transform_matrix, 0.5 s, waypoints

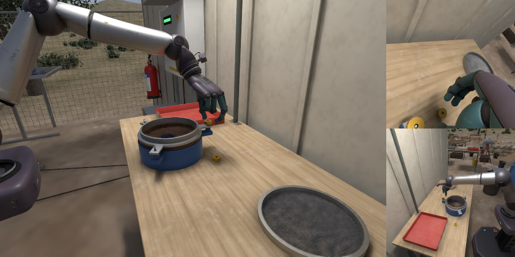R 647 -164 929, 0 1 -100, 34 -94 -1, 35, tips 15 22 124, 24 71 125, 6 72 125, -10 40 66, -21 39 60. Base. Camera 243 -674 1162, 50 77 -39, 83 -56 -4
matrix: 0.941 0.339 0.002 0.647 0.339 -0.941 0.011 -0.164 0.006 -0.009 -1.000 0.929; gripper: 0.035; thumb: 0.015 0.022 0.124; index: 0.024 0.071 0.125; middle: 0.006 0.072 0.125; ring: -0.010 0.040 0.066; little: -0.021 0.039 0.060
base: 0.000 0.000 0.000

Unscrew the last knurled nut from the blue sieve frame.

matrix: 0.798 -0.602 0.003 0.663 -0.602 -0.798 -0.003 -0.125 0.004 0.001 -1.000 0.927; index: 0.024 0.072 0.125; little: -0.022 0.039 0.059
base: 0.000 -0.001 0.000
